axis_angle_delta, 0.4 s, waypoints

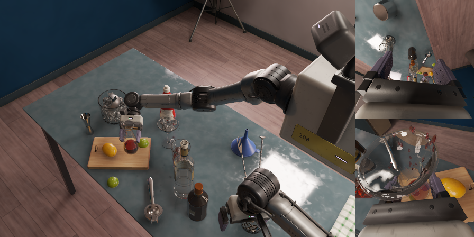R 321 -690 135, 69 56 -47, 63 -78 -1, 61. L 443 -42 431, 2 -11 -99, 80 -60 8, 94. Base. Camera 875 146 1277, -50 -49 -72, -70 72 0

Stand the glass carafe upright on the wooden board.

right position: 0.0 -0.1 -2.7; rotation: -0.26 0.95 -0.17 0.4; gripper: 5.2
left position: 0.0 0.0 0.0; rotation: -0.38 0.92 -0.03 0.1
base: 0.0 0.0 0.0
